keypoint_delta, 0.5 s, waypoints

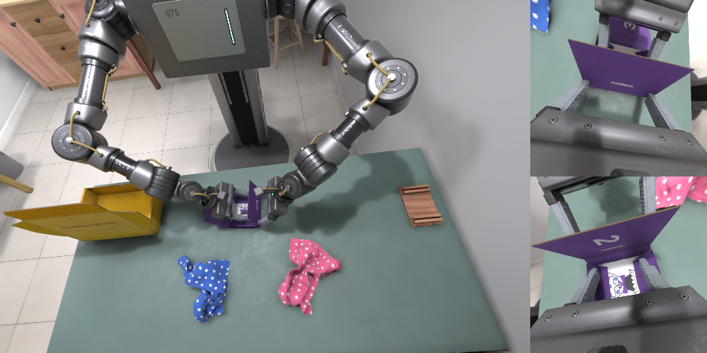R -145 783 298, 75 66 -2, -3 0 -100, 71. L -94 764 294, -58 82 2, 3 0 100, 100. Camera 813, -10 88 46, 99 11 0

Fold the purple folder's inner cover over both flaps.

R490517501516479505516479496 L503519503484489498490490498
